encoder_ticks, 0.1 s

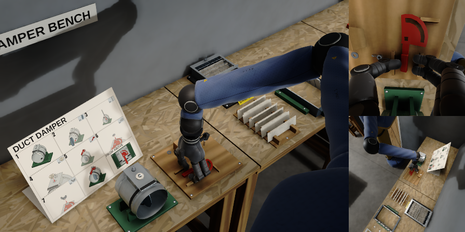R joints 93 67 -123 97 -61 -4 -46, 656 -589 927, 0 -2 -100, -97 24 0, 24, tips 0 -24 159, 15 23 160, -15 23 160. Torso joints 907. Base. Camera 135 191 2086, 44 -58 -68, -79 -61 0
3104,2807,653,3156,1356,2004,1520,24,0,-24,159,15,23,160,-15,23,160,907,0,0,2048

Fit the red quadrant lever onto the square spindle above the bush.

3099,2806,655,3151,1362,2009,1517,24,0,-24,158,15,23,160,-15,23,160,907,0,0,2048
